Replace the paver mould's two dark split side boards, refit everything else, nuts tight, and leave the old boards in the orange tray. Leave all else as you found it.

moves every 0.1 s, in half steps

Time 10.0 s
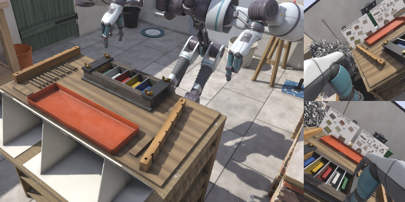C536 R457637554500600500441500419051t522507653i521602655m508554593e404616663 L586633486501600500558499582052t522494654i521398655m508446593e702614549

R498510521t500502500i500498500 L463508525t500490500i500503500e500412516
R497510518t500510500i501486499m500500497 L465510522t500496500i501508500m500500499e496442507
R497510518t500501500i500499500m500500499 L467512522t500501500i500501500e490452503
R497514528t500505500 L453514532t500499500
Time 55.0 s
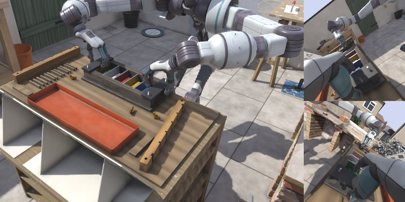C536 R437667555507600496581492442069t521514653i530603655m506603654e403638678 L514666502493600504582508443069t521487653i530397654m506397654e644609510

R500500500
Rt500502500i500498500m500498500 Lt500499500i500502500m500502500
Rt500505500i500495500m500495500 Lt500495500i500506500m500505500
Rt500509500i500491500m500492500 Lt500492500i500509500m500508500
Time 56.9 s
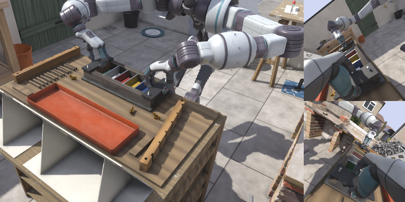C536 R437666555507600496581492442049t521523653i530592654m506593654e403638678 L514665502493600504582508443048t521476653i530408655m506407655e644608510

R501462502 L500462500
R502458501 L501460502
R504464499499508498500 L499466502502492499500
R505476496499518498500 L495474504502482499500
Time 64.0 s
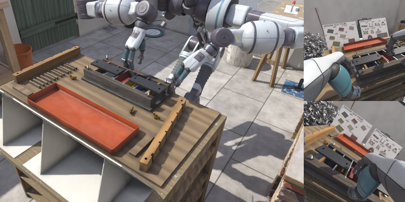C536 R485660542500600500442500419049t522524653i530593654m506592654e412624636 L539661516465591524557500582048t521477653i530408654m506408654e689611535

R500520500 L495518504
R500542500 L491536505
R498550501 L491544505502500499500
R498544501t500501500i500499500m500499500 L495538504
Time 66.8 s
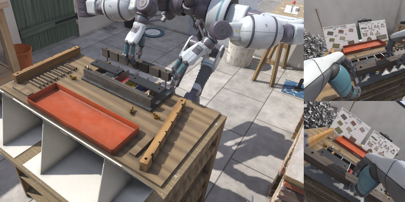C536 R484652542500600500442500419022t522537653i530579654m506580654e413621635 L536653517465591524557500582049t521477653i530407655m506408654e686608533

R500468500e501478498 L507468494
R500474500e501486498 L516474489
R500482500e501492498 L525482485i500501500
R499484496e501490498 L526484480i499501500
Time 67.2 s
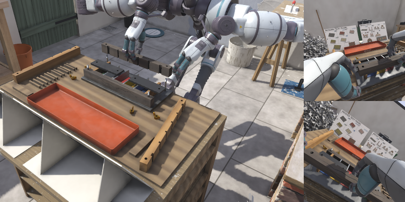C536 R484647542500600500442500419022t522537653i530579654m506580654e413618635 L539648515466591524557500582049t521477653i531406655m506408654e688608535

R485490475e503494495 L515490479497500497500
R465496449e504498493 L502494477494500493500
R447500427e507500488 L492498471493500489500
R439502415e508504483 L490498465492500488500
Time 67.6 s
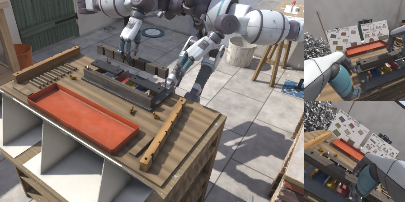C536 R478646532500600501442500419022t522537653i530579654m506580654e414617633 L541646510469593521557500582049t521477653i530407655m506408654e687606535

R438500409e512504476 L490496463490500486500
R437498407e513502473 L492496465490500486500
R436496410e515502471 L492496465490500486500
R436498410e518500468 L492496463490500486500
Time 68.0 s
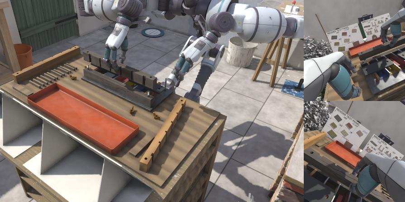C536 R465646513500600501442501418022t522537653i530579654m506580654e417618627 L539646502479597515557500582049t521477653i530407655m506408654e681601530

R436506410e520500466 L492494463489500484500
R436512410e521504463 L492494463489500484500
R438524411e524510460 L492498463490500486500
R438526411e528510457 L492496463488500487500
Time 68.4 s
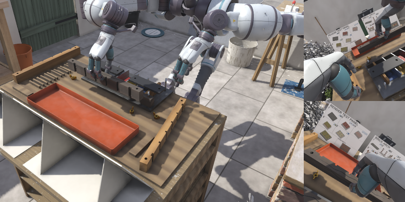C536 R451649494500600502442502418022t522537653i530579654m506580654e422619619 L538645494490599508557499582049t521477653i530407655m506408654e674596526

R441528413e531512456 L493496467488500487500
R442530416e533512456 L493496469491500488500
R451524428e532508458 L495496474493500491500
R462520446e526508468 L497498482494500493500
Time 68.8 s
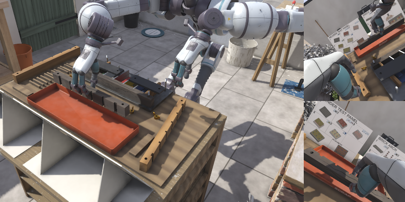C536 R439656477501600502442502418022t522537653i530579654m506580654e429621609 L537644486498600502557499582049t521477653i530407655m506408654e668592524

R479510470e514504484 L499498490
hold
hold
hold
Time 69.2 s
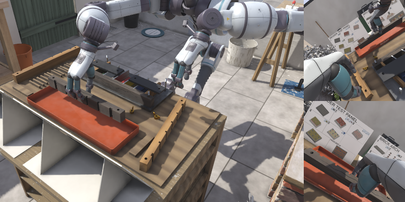C536 R436657473500600501442501418022t522537653i530579654m506580654e431621607 L537644485500600500557500582049t521477653i530407655m506408654e667591523

R500524500498502501500
R499550498498502501500
R499562498
R500554500
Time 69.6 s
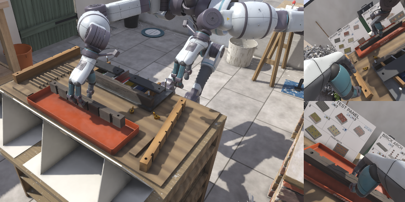C536 R436666473500600500441500419022t522537653i530579654m506580654e430626607 L537644485500600500557500582049t521477653i530407655m506408654e667591524

R501540502e497516505
R501526502 L501498502
R500508500
hold
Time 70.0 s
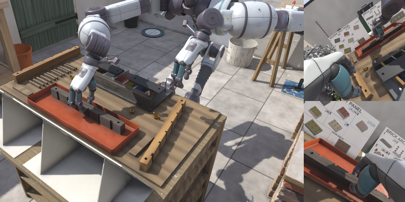C536 R436672473500600500441500419022t522537653i530579654m506580654e430629608 L537644485500600500557500582049t521477653i530407655m506408654e667591524

hold
R500500500t503521493i499486495m500492497
Rt501507498i500495499m500497499
Rt500499500i500501500m500501500
hold
Ri500501500m500501500
Rt500499500m500501500
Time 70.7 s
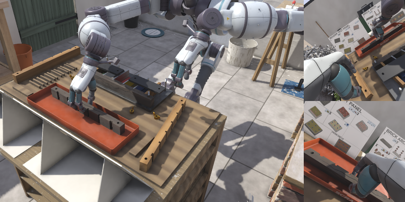C536 R436672473500600500441500419026t522535653i530581655m506582654e430629608 L537644485500600500557500582049t521477653i530407655m506408654e667591523

Rt500497500i500502500m500503500
Rt500494500i500505500m500505500
Ri500506500
Rt500497500i500503500
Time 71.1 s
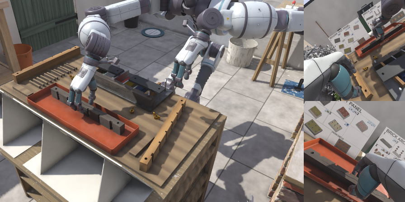C536 R436672473500600500441500419037t522530653i530587655m506586655e430629608 L537644485500600500557500582049t521477653i530407655m506408654e667591523

hold
hold
R500470500 L494504487500484500500t500499501i500503500m500501501
R501440502t500498500i500502500m500502500 L491510475500470500500t500498500m500500501
R498418515t500495500i500505500m500505500e490458509 L488512472499464498500t501489499i500508499m500503500e460484482
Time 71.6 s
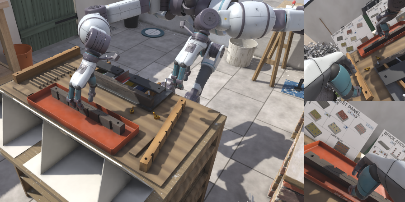C536 R436666473500600499441499419038t522529653i530587655m506587655e430626608 L536645483500600500548500588047t521476653i530409655m506408655e664589522

R493420535t500494500i500506500m500505500e478458525 L488512472499464498500t500498500i500501500m500502500e457488481
R485436564m500504500e459472555 L488512472500464500500t500494499i500504499m500504499
R481466588e447490573 L488510472500464500500t499504501i500497500m500501500
R476484602 L488510472498466499500
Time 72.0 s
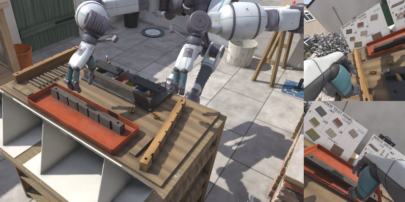C536 R434653485499600499441499419049t521524653i530593655m506592655e422620618 L534648476499600501523499597038t522471653i530413654m506411654e655586519

R477490604 L486512473498466499500m500499500
R477490604 L486512473500464500500t500501500
R477490604e456500595 L488512472500464500500
R477490604e460496596 L490512472499464498500
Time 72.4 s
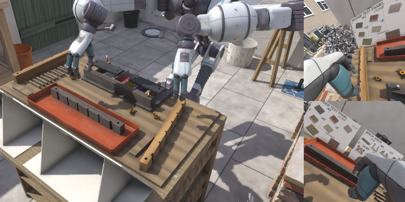C536 R429651507499600499441498419049t521523653i530593655m506593655e412622638 L531650470499600500497499600043t521474653i530411654m506410654e645583516

R477490604e466498594 L488512472499464498500
R477490604e470500595 L488512472499464498500
R476490602e475498596 L488510470499466498500
R479490603e479498597 L490512472499466498500
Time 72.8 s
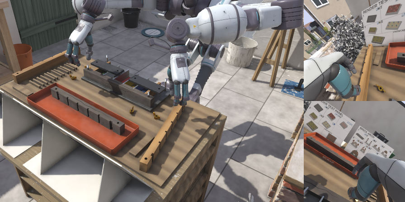C536 R424648529499600499441498419049t521523653i530593655m506593655e405621659 L529652464500600501471499596043t521474653i530410654m506410654e633581513

R479490603e483498598 L488512472498464501500
R477490604e487498603 L488512472498464501500
R477490604 L488510472499466498500
R476490602 L488512472499466498500
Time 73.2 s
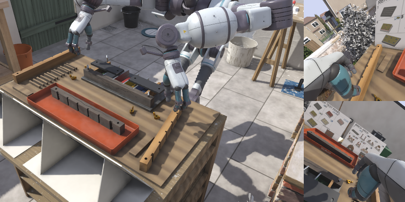C536 R420646551499600499441499419049t521523653i530593655m506593655e402621680 L526655458500600500447500585043t521474653i530410654m506410654e622582511

R476490602 L488512472499464498500
R477490604 L488512472500464500500
R477490604 L488512472500466500500
R476490602e518490609 L490510472499466498500e446516494
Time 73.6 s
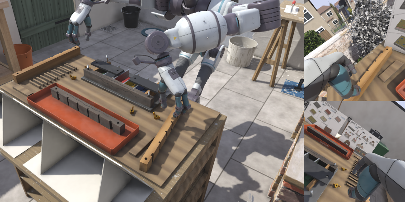C536 R415643573499600499441499419049t521523653i530593655m506593655e403621703 L524658452500600501427499568043t521474653i530410654m506410654e610583510

R476490602 L488510472499464498500e445522494
R476488602 L488512472498464501500e446524494
R478490600 L489516474498468501500e457552487
R481490582 L492522479499476498500e469564486
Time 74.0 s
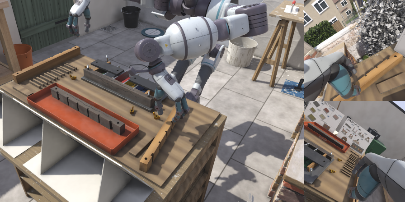C536 R410641595499600499441499419049t521523653i530593655m506593655e410619727 L521659446499600500412500547043t521474653i530410654m506410654e599590508

R488494561 L498534484499484498500e484568486
R494496531 L497522490e493540491
R499500511 L501510498500498500500
hold
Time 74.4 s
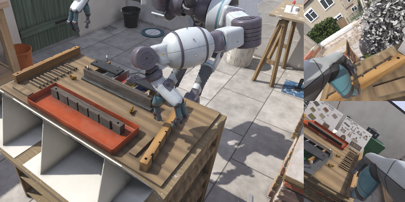C536 R409640603500600499441499419049t521523653i530593655m506593655e413619735 L521664444500600500409500540043t521474653i530410654m506410654e597599506

hold
hold
hold
hold
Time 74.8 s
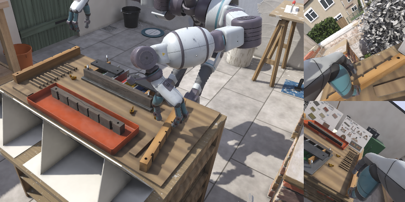C536 R408640604500600500441500419049t521523653i530593655m506593655e413619735 L521664444500600500409500541043t521474653i530410654m506410654e597599506

L496518499
L494536502e497524497
L496544501e496530495
L498536499e501522498
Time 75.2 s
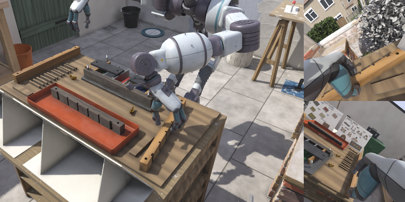C536 R408640603500600500441500419049t521523653i530593655m506593655e413619735 L520671444500600500409500540043t521474653i530410654m506410654e596603506

L500520500
L501508502
hold
Lt500498500i500501500m500502500
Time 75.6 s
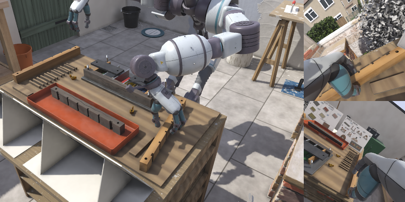C536 R408640604500600500441500419049t521523653i530593655m506593655e413619735 L520672445500600500409500541043t521474653i530410654m506410654e596604505

Lt500494500i500504500m500505500
Lt500491500i500508500m500508500
Lt500489500i500510500m500510500
Lt500490500i500511500m500511500
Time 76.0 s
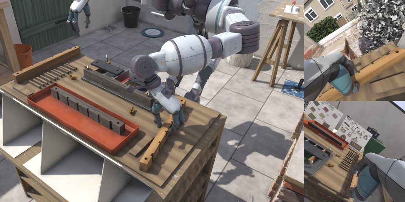C536 R408640604500600500441500419049t521523653i530593655m506593655e413619735 L520673444500600500409500541025t521464654i530419655m506419655e596604505

Lt500499499i500500499m500500499
Lt501489496i500504498m500501498
Lt502478492i500510496m500504497
Lt503475491i500514495m500507497
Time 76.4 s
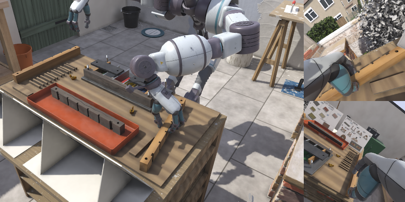C536 R408640604500600500441500419049t521523653i530593655m506593655e413619735 L520673445500600500409500541023t521462652i530419654m506418654e596604505

Lt503476492i500517495m501510497
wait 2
Lm500509497
L500494500
L500470500
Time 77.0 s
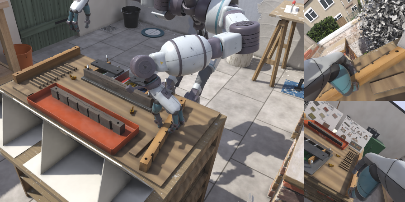C536 R408640604500600500441500419049t521523653i530593655m506593655e413619735 L520673445500600500409500541022t522462652i530420654m506419654e596604505

L500440500
L501416502e503470503
L499406504e505478505
L500406506e504470507
